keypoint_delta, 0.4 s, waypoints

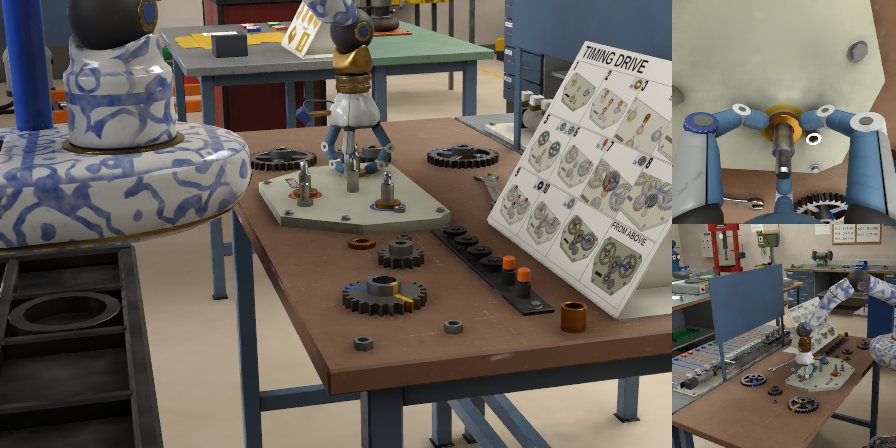R 21 437 1794, 0 100 0, 21 0 98, 35, tips 0 -26 132, 22 13 132, -22 13 132. Base. Camera 452, -1 28 96, 100 3 0

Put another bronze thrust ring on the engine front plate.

R500491500499500494501500505t500497500i503502500m497501500 B500500500
